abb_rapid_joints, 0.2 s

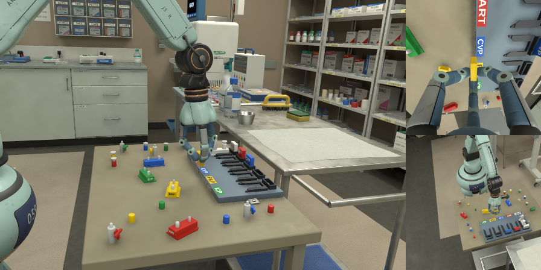R joints -6 27 108 -7 34 42, 485 40 74, 10 -5 -99, 86 -50 11, 10, tips 0 -13 146, 12 7 146, -10 6 146. Torso joints 291. Base. Camera 262 -757 374, 26 92 -28, 96 -26 4
MoveAbsJ [-6.2,26.7,107.8,-7.2,33.7,42.2], vmax, fine, tool0;
g_MoveTo 9.8;
Set_thumb [0.0,-13.2,145.7];
Set_index [12.0,7.0,145.9];
Set_middle [-10.1,5.8,145.5];
Set_torso [291.4];
Set_base [0.0,0.0,0.0];

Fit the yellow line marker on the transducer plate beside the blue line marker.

MoveAbsJ [-4.4,31.8,97.8,-7.1,36.4,39.5], vmax, fine, tool0;
g_MoveTo 0.0;
Set_thumb [0.0,-5.4,142.0];
Set_index [3.2,1.8,141.3];
Set_middle [-1.9,1.1,141.4];
Set_base [0.1,0.0,0.0];
